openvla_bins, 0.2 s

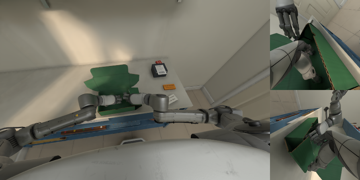R -11 41 661, -17 -24 95, -98 13 -15, 85, tips 10 0 134, 25 100 137, 6 102 135, -11 103 131. L -168 101 730, -4 23 97, -97 23 -10, 92, tips 10 4 133, 23 -105 135, 7 -104 135, -11 -105 131. Base. Head -8 56. Camera 1479, 0 -56 -83

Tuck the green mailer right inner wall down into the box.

133 125 134 117 108 139 201 129 131 128 128 129 128 128 128 128 128 127 128 128 128 128 128 128 128 220 128 128 128 128 128 128 128 128 128 128 128 128 128 128 128 128 128
